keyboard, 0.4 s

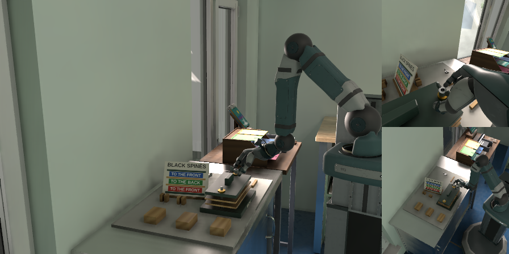R 184 546 1579, -63 77 -9, -23 -7 97, 28, tips 15 17 125, 15 77 126, 7 44 74. Base. Camera 667, 0 22 97, 100 2 0

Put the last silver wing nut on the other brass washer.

> a8 r48 w5
